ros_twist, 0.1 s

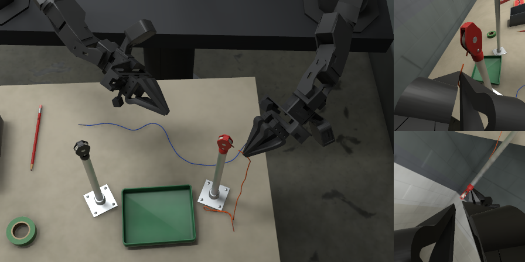R 544 0 298, 64 77 -8, -51 34 -79, 12. L 617 164 264, 59 -65 -48, -76 -24 -61, 2. Camera 1031 22 1178, -45 4 -89, 1 100 4

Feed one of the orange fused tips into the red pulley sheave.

right_twist: {linear: {x: 0.000, y: 0.000, z: 0.000}, angular: {x: 0.00, y: 0.00, z: 0.00}}
right_gripper: {position: 0.012}
left_twist: {linear: {x: 0.000, y: 0.000, z: 0.000}, angular: {x: 0.00, y: 0.00, z: 0.00}}
left_gripper: {position: 0.001}
